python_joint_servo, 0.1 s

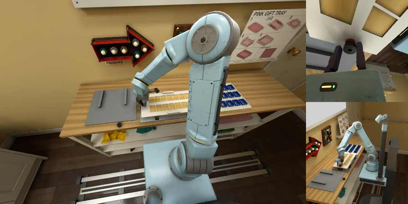R joints 9 26 46 127 -43 45 -76, 397 179 75, 0 -1 -100, -83 -56 0, 38. Torso joints 495. Base. Camera 13 175 614, 59 -8 -80, -13 -99 0
arm.servo_j([0.159, 0.449, 0.808, 2.220, -0.746, 0.785, -1.332])
arm.gripper.move(0.038)
torso.move(0.495)
base.move(0.000, 0.000, 0.000)

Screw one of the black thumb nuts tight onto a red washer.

arm.servo_j([0.253, 0.497, 0.914, 2.209, -0.838, 0.835, -1.771])
